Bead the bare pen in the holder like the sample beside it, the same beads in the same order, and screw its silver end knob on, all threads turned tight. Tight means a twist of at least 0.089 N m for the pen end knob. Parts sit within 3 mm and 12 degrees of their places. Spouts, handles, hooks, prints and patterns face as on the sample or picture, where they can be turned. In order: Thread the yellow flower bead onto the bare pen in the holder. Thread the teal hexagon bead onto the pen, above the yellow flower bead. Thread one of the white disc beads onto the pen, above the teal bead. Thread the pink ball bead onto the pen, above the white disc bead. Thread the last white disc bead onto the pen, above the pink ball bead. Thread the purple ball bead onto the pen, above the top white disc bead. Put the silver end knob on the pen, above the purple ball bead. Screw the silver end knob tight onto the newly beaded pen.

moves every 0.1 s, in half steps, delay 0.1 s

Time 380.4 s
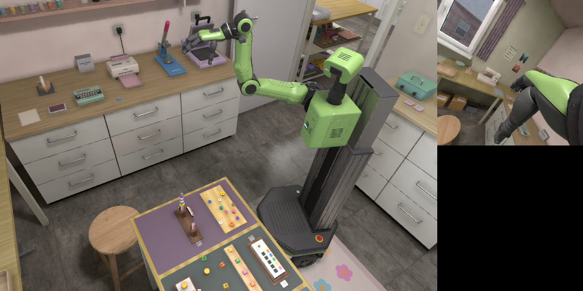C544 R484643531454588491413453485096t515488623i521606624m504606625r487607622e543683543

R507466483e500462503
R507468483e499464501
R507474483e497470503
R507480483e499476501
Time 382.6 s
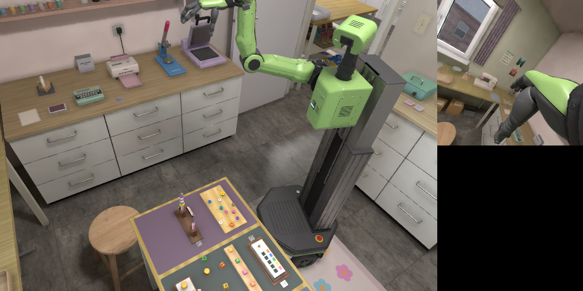C544 R484613531454588491413453485096t515488623i521606624m504606625r487607622e543651543

R507458481e501454501
R505460482e500456503
R508456482e500452503
R508456482e500452503
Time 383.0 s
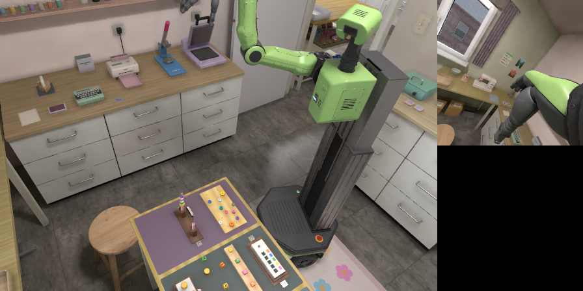C544 R483603531454588491413453485096t515488623i521606624m504606625r487607622e543642543

R508458482e500454503
R508458482e500452503
R507456481e501450504
R507460481e500454503
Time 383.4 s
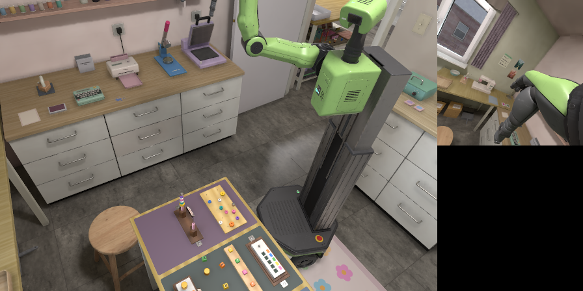C544 R484593531454588491413453485096t515488623i521606624m504606625r487607622e543632543

R508460482e500454503
R508458482e500454503
R507458481e500454503
R507462481e500458503
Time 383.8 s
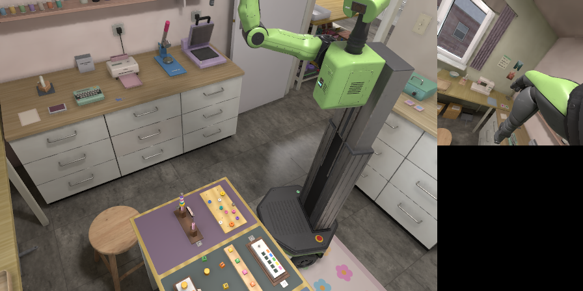C544 R484584531454588491413453485096t515488623i521606624m504606625r487607622e543622543

R507470481e497466503
R507482481e497476503
R507492481
R508498482
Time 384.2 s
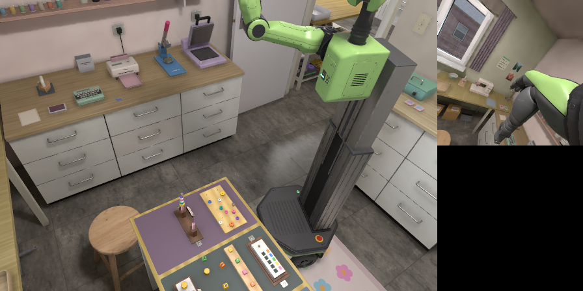C544 R483578531454588491413453485096t515488623i521606624m504606625r487607622e543618542

hold
hold
hold
B501500503
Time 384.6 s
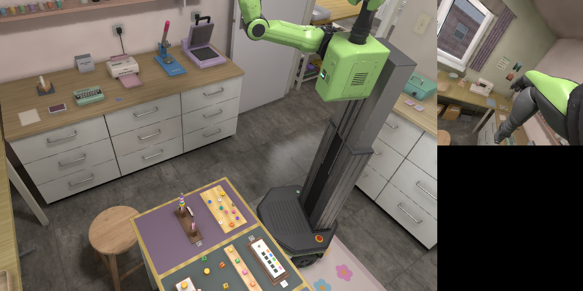C544 R484578531454588491413453485096t515488623i521606624m504606625r487607622e543618543

B504500512
R505500479 B508500524
R503502476 B512500536
R498504477 B515501547
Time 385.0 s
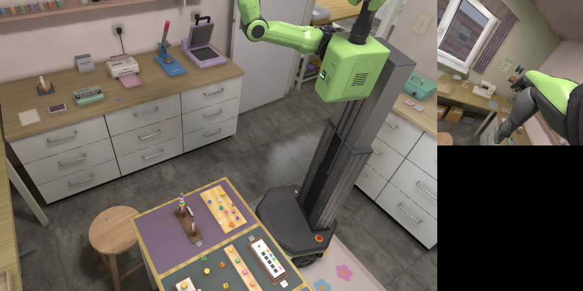C544 R481577519455588488414453479096t515488623i521606624m504606625r487607622e538618535

B518501556
B521501562
R496504504500500500500 B524501568
B525502573
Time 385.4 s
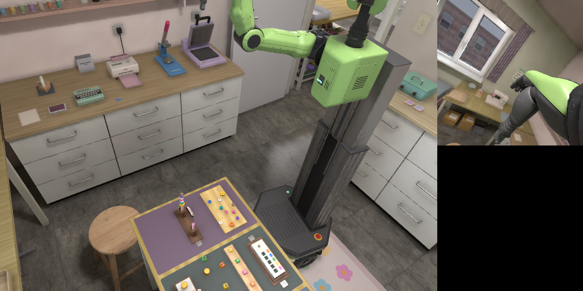C544 R476578483458588480420453463096t515488623i521606624m504606625r487607622e528618511

B525502576
R505502490 B525502575
B525502573
B524502570
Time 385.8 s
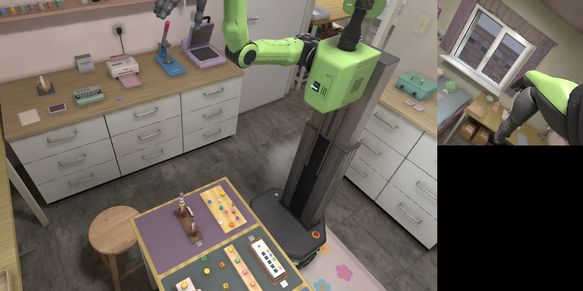C544 R478578440463588471431453445096t515488623i521606624m504606625r487607622e523618480

B522501565
B519501558
B516501551
B513501542
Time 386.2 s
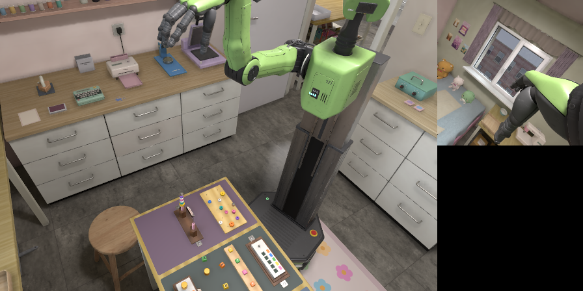C544 R486578409469588465441453434096t515488623i521606624m504606625r487607622e523618456

R506500500 B510501530
B506501519
R503502494
R505502493
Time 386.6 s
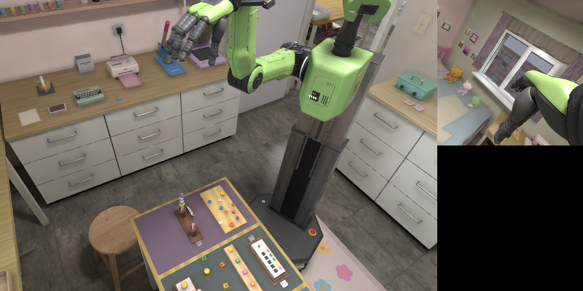C544 R490578399472588463446453430096t515488623i521606624m504606625r487607622e524618448

hold
hold
hold
hold
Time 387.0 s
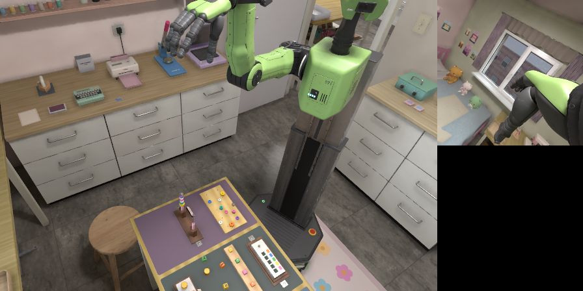C544 R489577402472588462446453430096t515488623i521606624m504606625r487607622e525618448

hold
hold
R513502488500502500500
hold
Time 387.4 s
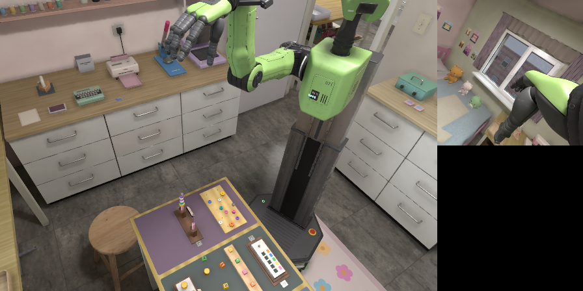C544 R489578400472588463446453430096t515488623i521606624m504606625r487607622e525618448

B500500500
R516504482i499500500m500491500r500498500
Ri497500500m500470494r500475500
Ri495500500m501447474r501445484
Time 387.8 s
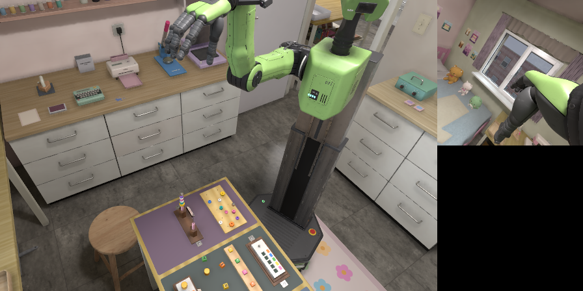C544 R489578400472588462446453430096t515488623i520606624m504595625r487600622e525618448

Ri495500500m502449453r502440459
Rm502469457r503461446
Rm501490474r502488463
Rr501498483
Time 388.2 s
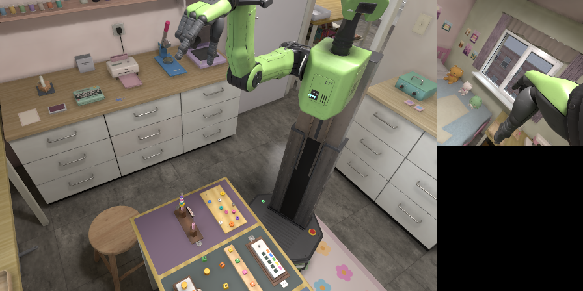C544 R489578401472588462446453430072t515488623i515605624m506544577r490541571e525618448

Rr500500495
hold
hold
hold
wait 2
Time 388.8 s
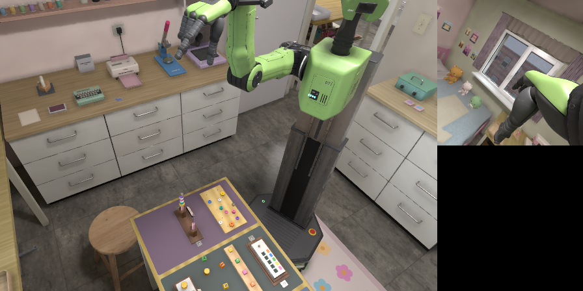C544 R489578400472588462446453430072t515488623i515605624m506544575r490541566e525618448

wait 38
R512514484500502500500t500504501i500491502
R511528485499504499500t500512502i500483502
R506550486497506497500t500511501i500484501
R505568490497508494500t500513500i500489500
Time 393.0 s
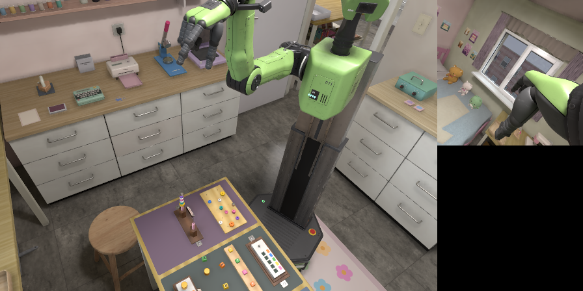C544 R488583401473588461444453432055t515497625i515590626m506544575r490541566e523624447

R506588495495510491500t500510500i500489500
R507598499495510491500t500511500i500488500
R510604502495510491500t500512500i500489500
R514602504495510491500t500511500i500495500
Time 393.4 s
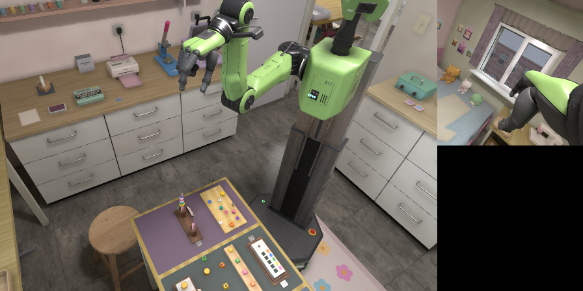C544 R486603404476588459437453438035t515510625i515577626m506544575r490541566e521645448

R517602507496510490500t500510500i500495500
R518600508498510491500t499500500i500498500
R519600509498510491500t500509498i501486497m500500498r500500499
R521600511498512491500t500502500i500498500m501500500r500499500
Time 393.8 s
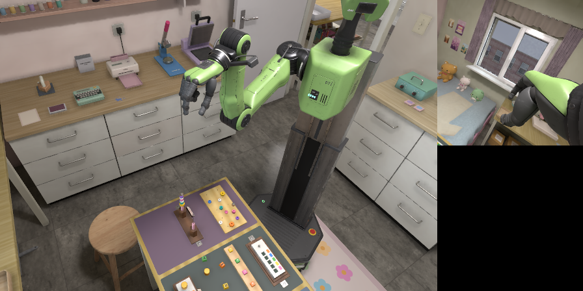C544 R487625409478588457429456445025t515518624i516571625m506543574r490541566e522666454

R522600512499512490500t500504500
R523600514499510490500t501513498i501490498m500500499r500500499
R523598514499510490500t500501500i499501500m499500500r500501500
R525598515499510490500
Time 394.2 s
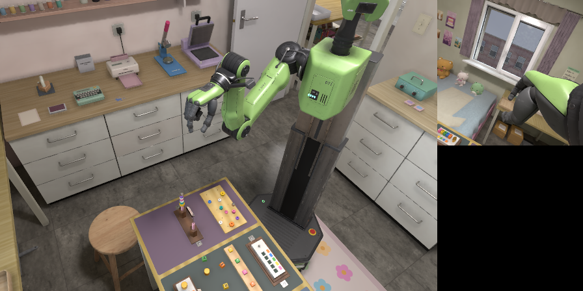C544 R489647416481588457422460452010t515528623i516563624m506543573r490540565e526686464

R526598517501510489500m500500501r500500501
R526598517502510490500
R526598517502510490500
R529598517501510489500i500501500
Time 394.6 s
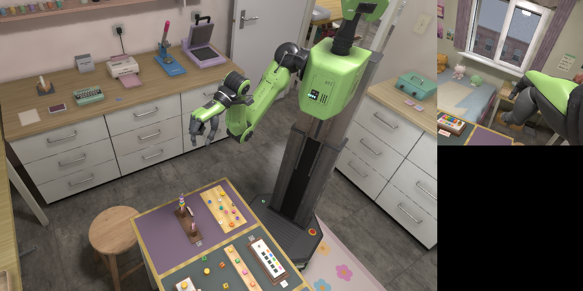C544 R492668424485590458416466458020t515522624i515571625m506543574r490540566e532702479

R529598517501512489500
R527598518501510489500
R527598518503510489500
R529598520503510489500
